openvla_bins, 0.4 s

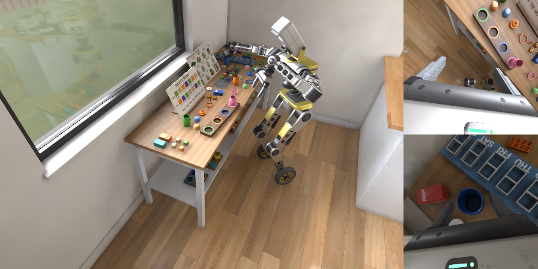R 253 -778 2590, -24 28 93, 90 -29 32, 82. L 347 -277 1601, -36 73 58, -14 -65 74, 110. Base. Camera 1196, -2 -75 -66

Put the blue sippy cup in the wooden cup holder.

128 128 128 128 128 128 108 128 128 128 128 128 128 255 128 128 128
